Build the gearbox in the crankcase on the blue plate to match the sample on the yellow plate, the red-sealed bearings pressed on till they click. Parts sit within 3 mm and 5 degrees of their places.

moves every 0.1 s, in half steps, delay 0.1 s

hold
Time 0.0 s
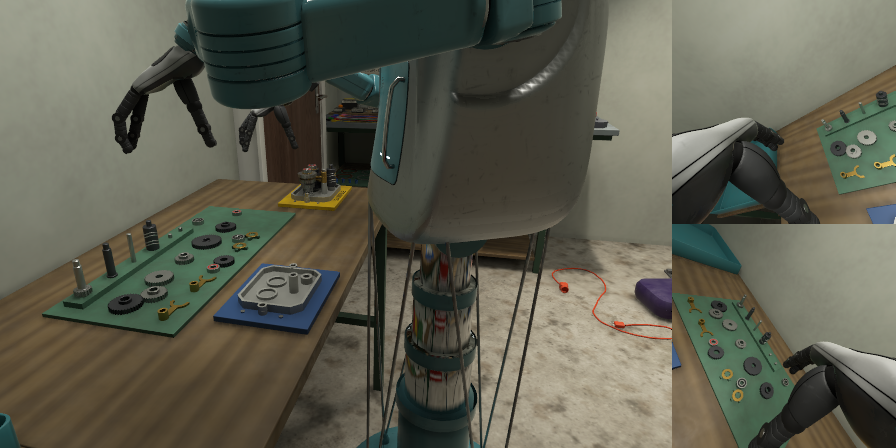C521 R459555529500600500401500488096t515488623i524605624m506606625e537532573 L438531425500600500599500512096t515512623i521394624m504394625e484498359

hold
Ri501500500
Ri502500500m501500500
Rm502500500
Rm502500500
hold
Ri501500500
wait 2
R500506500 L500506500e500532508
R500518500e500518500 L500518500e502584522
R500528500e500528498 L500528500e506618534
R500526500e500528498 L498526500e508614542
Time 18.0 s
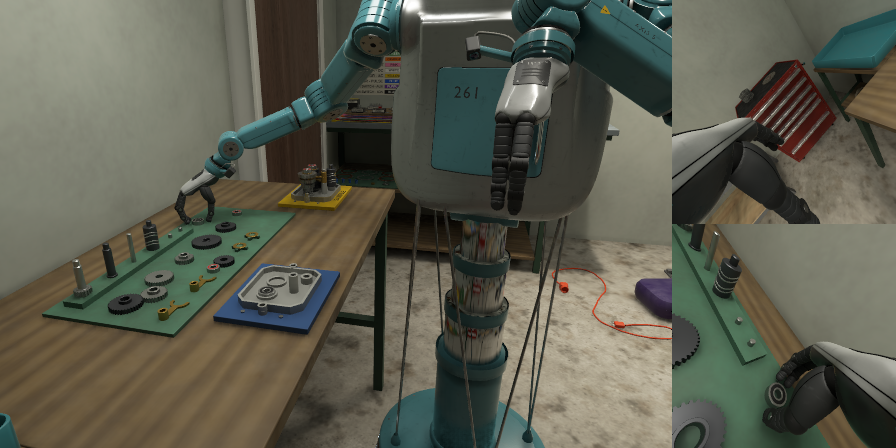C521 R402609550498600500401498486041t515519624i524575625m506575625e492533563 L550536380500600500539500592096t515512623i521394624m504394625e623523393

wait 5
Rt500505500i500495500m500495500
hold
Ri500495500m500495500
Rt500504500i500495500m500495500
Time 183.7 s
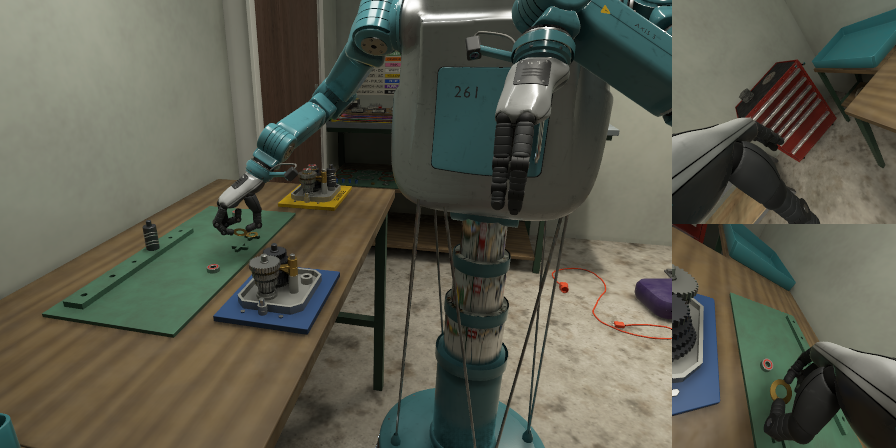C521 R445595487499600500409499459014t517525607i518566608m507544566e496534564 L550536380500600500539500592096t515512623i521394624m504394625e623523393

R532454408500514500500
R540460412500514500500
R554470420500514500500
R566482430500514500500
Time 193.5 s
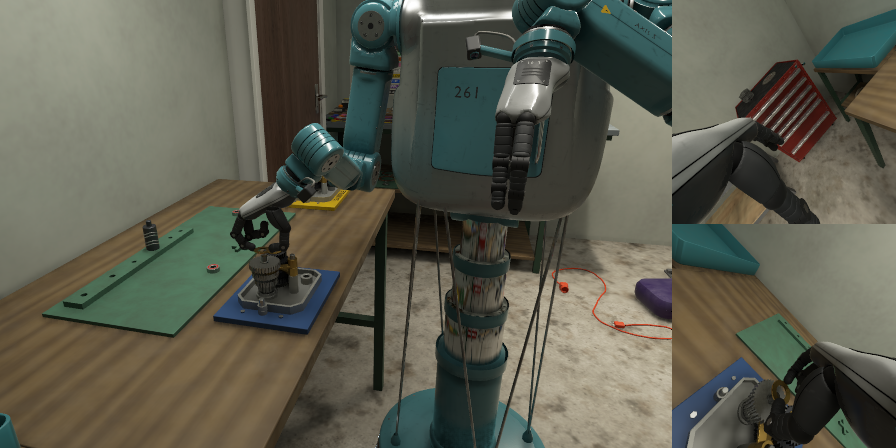C521 R465589447499600501402498518014t517526606i517566608m507544565e511565508 L550536380500600500539500592096t515512623i521394624m504394625e623523393

hold
R498504502504500498500
R498508504508500498500
R498512504508500498500
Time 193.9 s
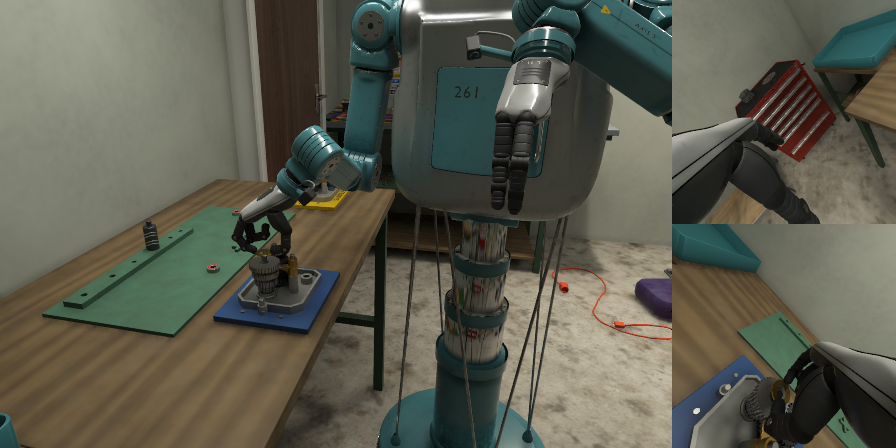C521 R465590447500600503402499518014t517526606i517566608m507544565e511565508 L550536380500600500539500592096t515512623i521394624m504394625e623523393

R498516502
R500518500
R500518500
R500512500
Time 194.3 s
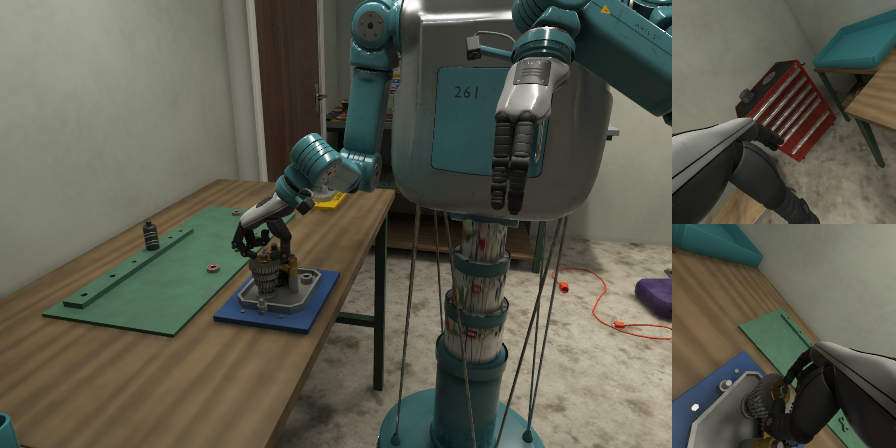C521 R465593448500600505402499518014t517526606i517566608m507544565e511565508 L550536380500600500539500592096t515512623i521394624m504394625e623523393

hold
hold
Rt500501500i501497499m500501499
Ri500499500m500500499
Rt500499500i500501500m500499500
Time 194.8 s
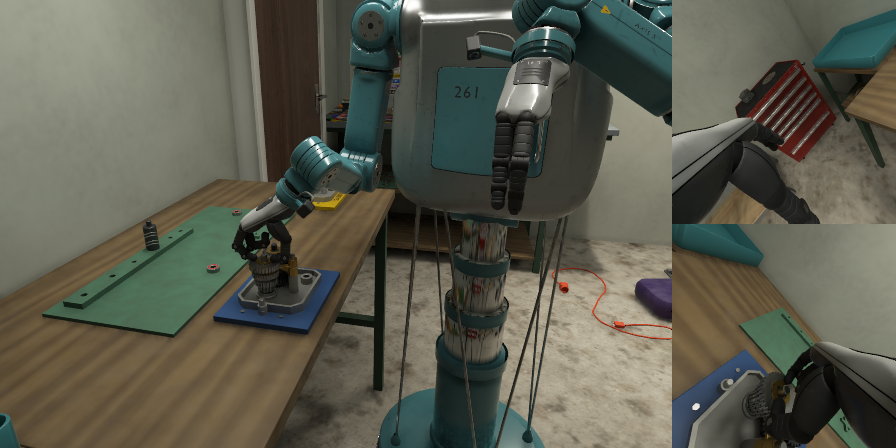C521 R465594448500600505402499518014t517526607i518566608m507544565e512565508 L550536380500600500539500592096t515512623i521394624m504394625e623523393

R500502500500498500500t500498499m500499501
Rt500497500i500503500
R500498500t499497500i499503500
R500478500t499495501i499508501m500500501
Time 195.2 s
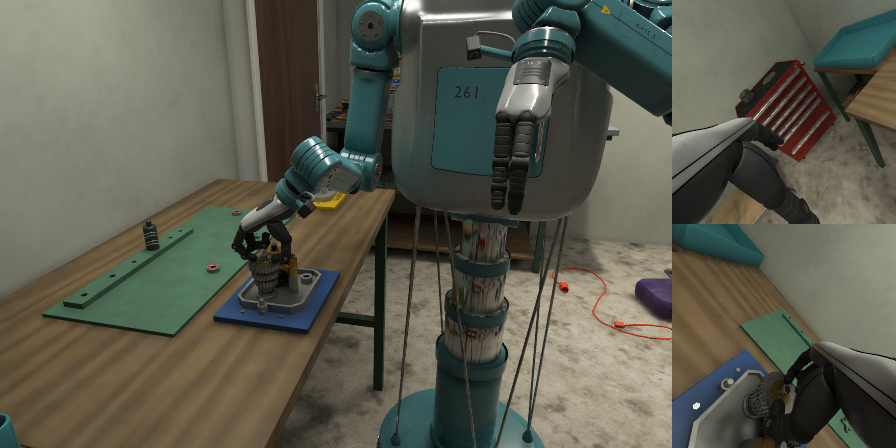C521 R465594448500600505401499517017t517523606i518567607m507543565e511565509 L550536380500600500539500592096t515512623i521394624m504394625e623523393

R496458500t499495500i499507500m500500505
R474456506t500498500i499504500m500500506
R450466512i500501500m500500506
R430480518m500500504e456490506
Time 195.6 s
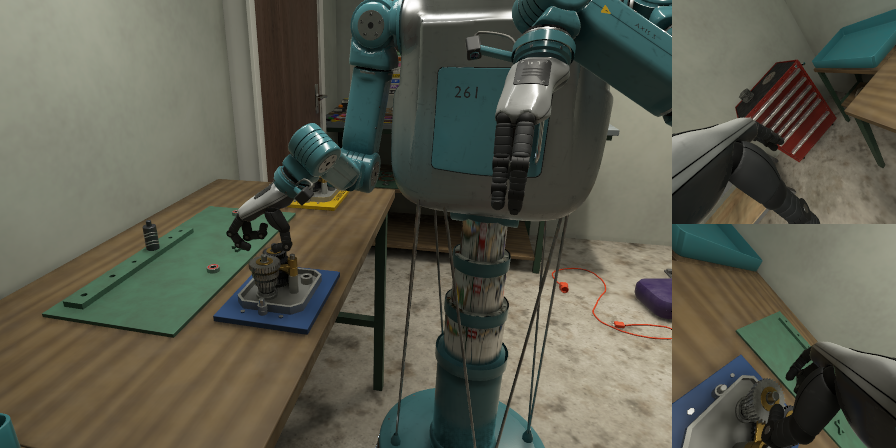C521 R462587449500600505401499517025t516519607i516574608m507543571e508565507 L550536380500600500539500592096t515512623i521394624m504394625e623523393

R422490520e454490510
R430496518
R448500514
R472498508
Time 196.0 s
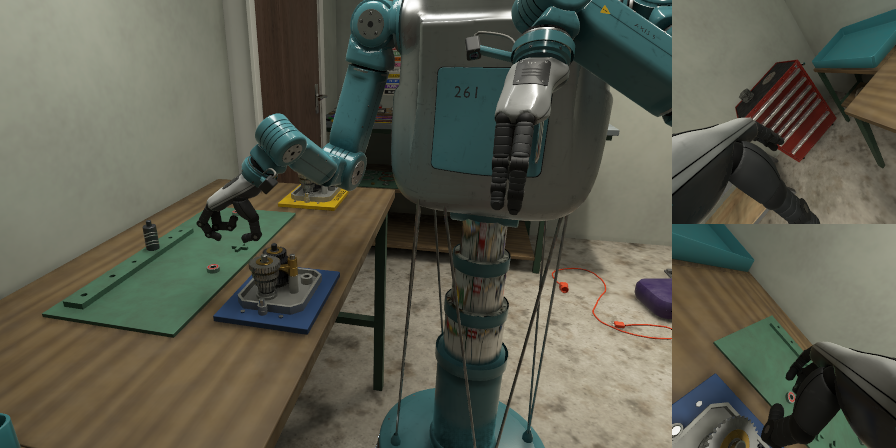C521 R447585452500600505401499517024t516519607i517574608m507543574e500563508 L550536380500600500539500592096t515512623i521394624m504394625e623523393

Rm500500501
hold
R500500500
hold
Rt500500501i500501502
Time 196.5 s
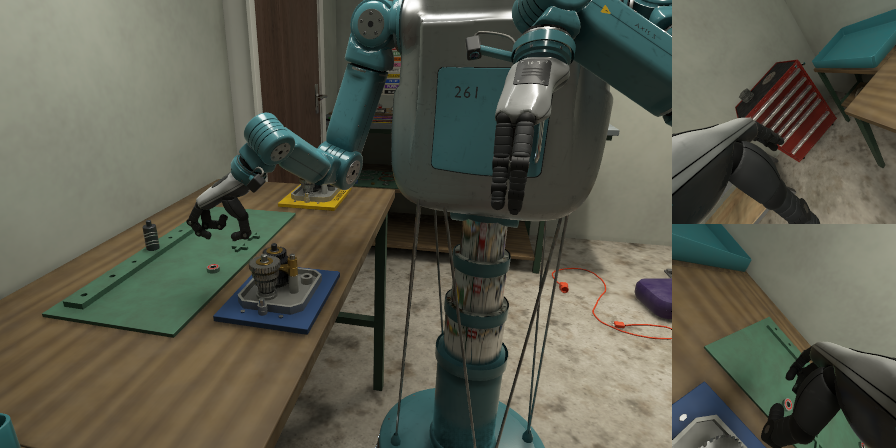C521 R445585453500600505401499517024t516519607i516574608m507543574e499563508 L550536380500600500539500592096t515512623i521394624m504394625e623523393

Rt501496508i500507510m499501511
Rt501486515i502519516m498515534
Rt500475515i504526513m499537546
Rt500474508i507521505m501557536
Rm502547516
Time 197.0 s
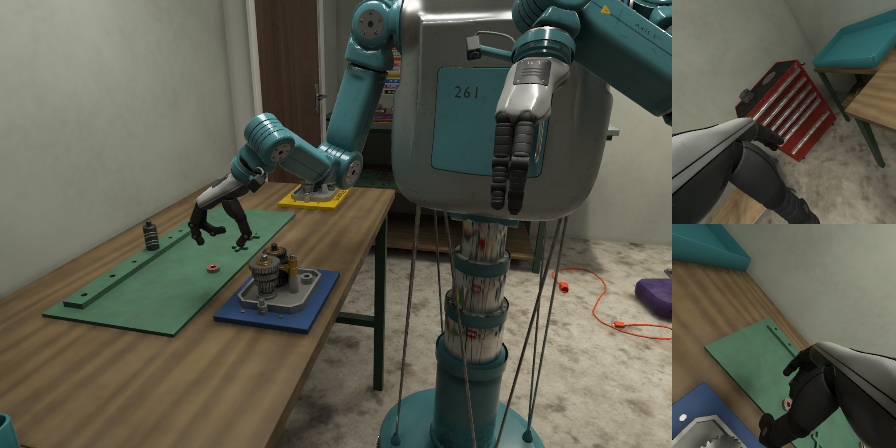C521 R445585453500600505401499517069t517500624i519600625m505567618e499563508 L550536380500600500539500592096t515512623i521394624m504394625e623523393

Rt498492499m501528502
Ri501501500
hold
hold
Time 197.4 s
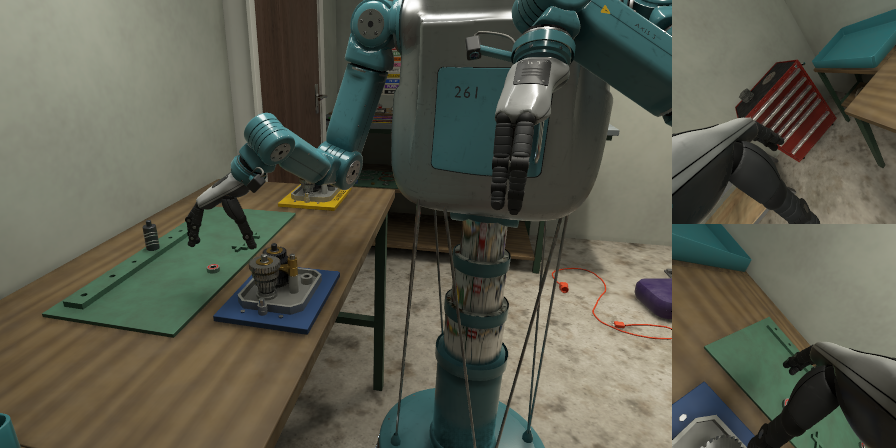C521 R445585453500600505401499517096t515488623i523605624m506606626e499563508 L550536380500600500539500592096t515512623i521394624m504394625e623523393

R490510520498492500500t500510502i500495501m500495500
R478522542498486502500t500516502i500490501m500489500
R466534566496480502500t500515501i500490500m500488500
R460540580496476500500t500511500i501493499m500488500
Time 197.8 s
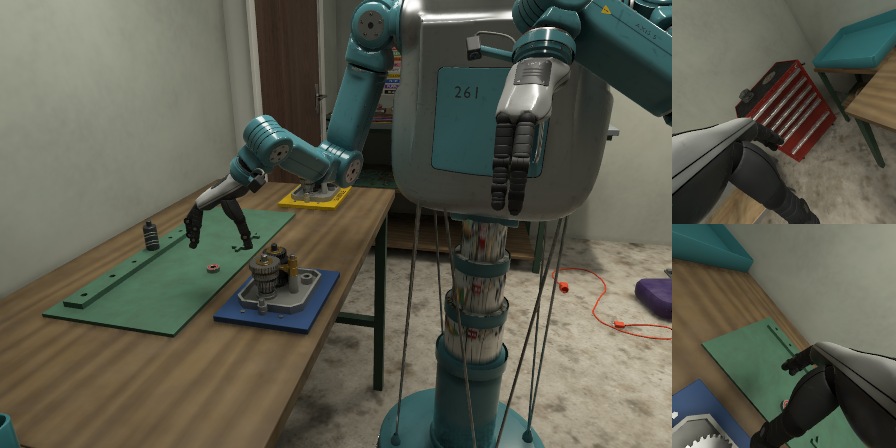C521 R442588458499600504401499510082t515500625i523596627m506598625e500562518 L550536379500600500539500592096t515512623i521394624m504394625e623523393

R458542584496474500500t500510500i501492499m500488500
R460540580496474502500t500512500i500489500m500488500
R466532568496478502500t500512500i500489500m500488500
R474524550496484500500t500510500i500488500m500488500e500474558
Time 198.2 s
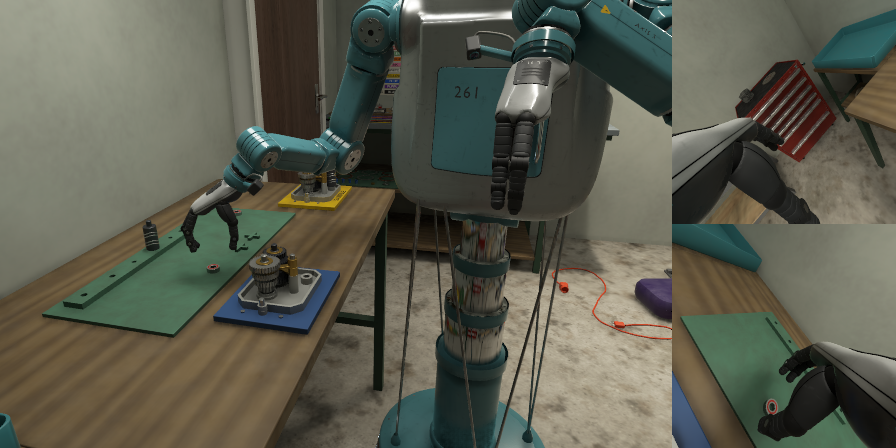C521 R433596475498600501400498492055t515513625i524584626m506583625e501557538 L550536380500600500539500592096t515512623i521394624m504394625e623523393

R486514528t500498500i500499500m500499500e498484532
Rt500503499i500497499m500497499
Rt500501500i500497500m500497500
Rt500504500i500495500m500495500
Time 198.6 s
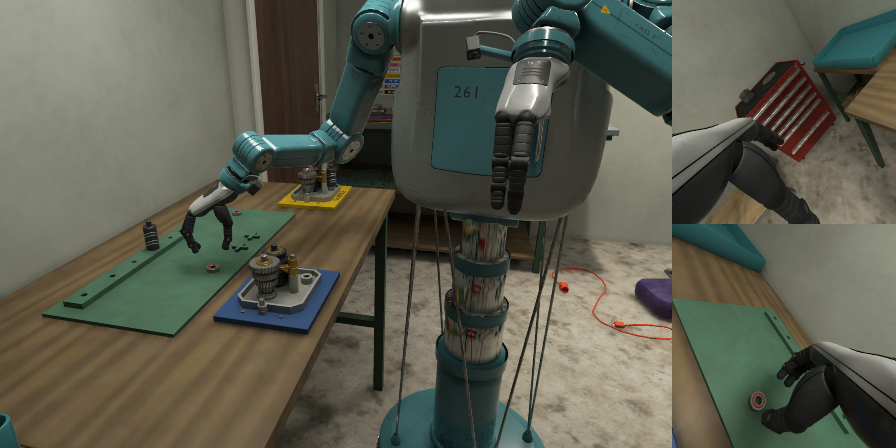C521 R431598480499600500401499487043t515518624i524577625m506576625e501555542 L550536380500600500539500592096t515512623i521394624m504394625e623523393

Rt500499500i500499500m501500500
R500504498t500506499i500498499m500498499
R502526494t500503500i500499500m500499500
R502548490t500510498i499495499m500495499
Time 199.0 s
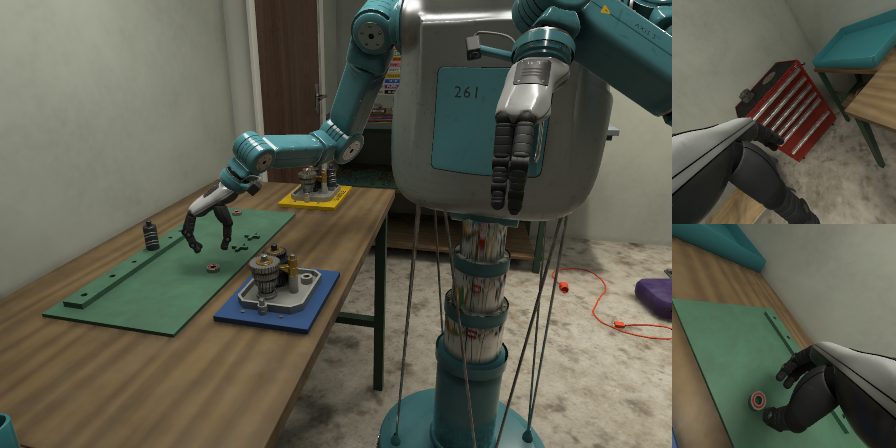C521 R431599480499600500401498487036t515522624i524574625m506573625e501556541 L550536380500600500539500592096t515512623i521394624m504394625e623523393

R502552490t501515496i499491499m500492498
R500544494t500497500i500500501m500501500
R502526498i501503501
R500510500t499489503
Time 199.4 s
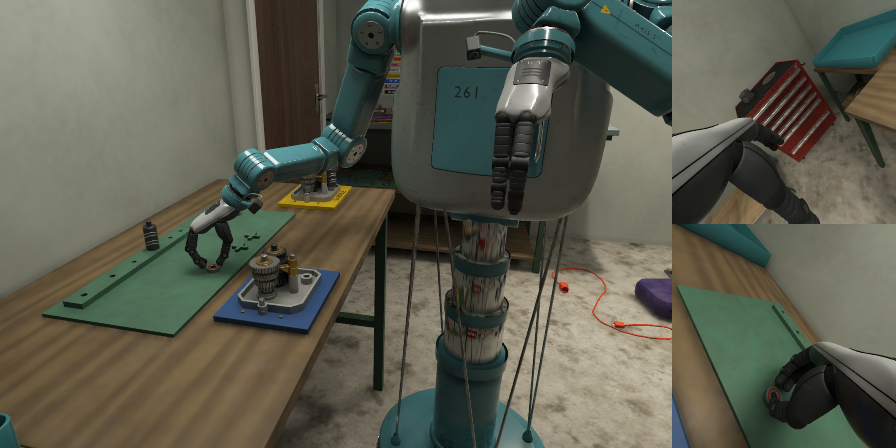C521 R431609478499600500401499487026t516529623i523570625m506569624e503557538 L550536380500600500539500592096t515512623i521394624m504394625e623523393

Rm500502501
hold
Rt500498500
Rt500506500i500495500m500495500
hold
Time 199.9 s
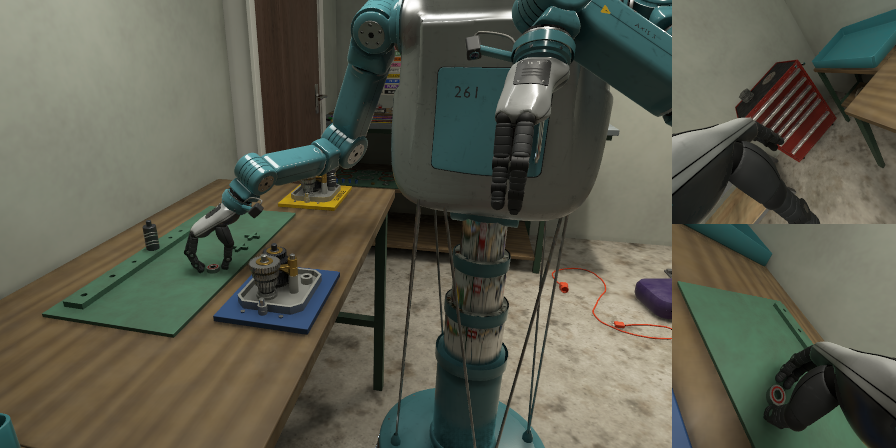C521 R431609478499600500401499487035t515522625i524572625m506573625e503557538 L550536380500600500539500592096t515512623i521394624m504394625e623523393

Ri500495500m500495500
Rt500506500i500495500m500495500
Rt500506500i500495500m500495500
Rt500501500i500499500m500495500
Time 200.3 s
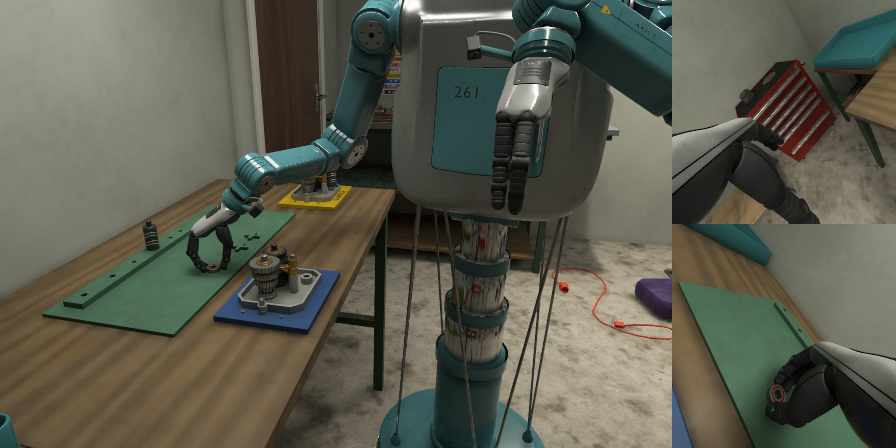C521 R431609478499600500401499487024t515527625i524566626m506566626e503557538 L550536380500600500539500592096t515512623i521394624m504394625e623523393

Rt500505498i499498499m500499499
Rt501509497i499496499m500498498
Rt501513497i499495499m500496498
hold
